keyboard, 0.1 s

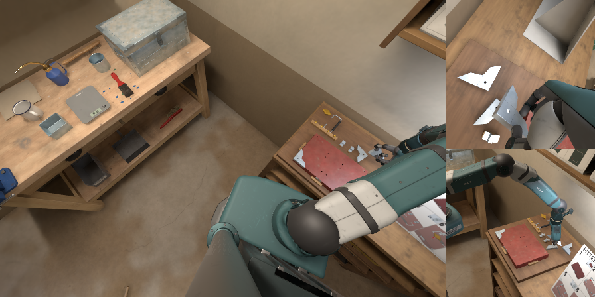R 706 790 285, -35 79 50, 32 60 -73, 10, tips 17 29 107, 18 64 108, 6 44 63. Camera 907, 0 93 36, 100 0 0

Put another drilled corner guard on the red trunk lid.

> a4 f1 s6 k4 e9 j3 x10
